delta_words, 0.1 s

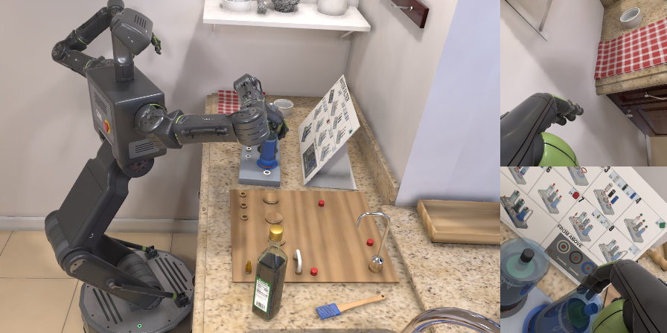R 130 867 1458, -1 100 0, 100 1 7, 52, tips 14 13 124, 24 80 125, 6 79 125, -9 40 58, -21 40 53. L -388 771 1907, 1 100 0, -83 0 -55, 96, tips 15 12 123, 21 -106 124, 4 -106 125, -13 -107 122, -28 -104 102. Base. Camera 1022, 4 57 82, 100 -7 0

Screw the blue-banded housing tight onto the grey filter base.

R right 1 up 2 away 1 tipnear 1 cw 26 close 15t504522497i499490499m500490497r499501499l500501498 L right 0 tipaway 0 B500500500
